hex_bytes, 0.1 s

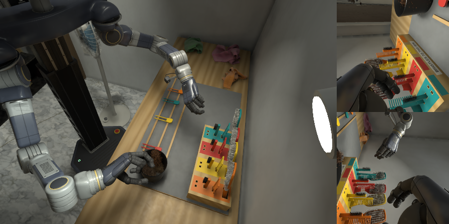R -45 598 236, 88 47 -10, 29 -35 89, 34, tips 15 22 124, 23 71 125, 6 71 125, -10 41 66, -21 39 60. L 171 648 551, 73 65 -21, 28 0 96, 21, tips 15 -29 124, 24 -65 126, 6 -64 125, -10 -40 66, -22 -39 60. Base. Camera 850, 3 78 63, 100 -4 0

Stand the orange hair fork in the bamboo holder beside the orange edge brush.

800800800800800800A498008008008008008008008008008008008008008008008008008008008008007E88058B17F77EC7537F180086F719800800800800800800800800800
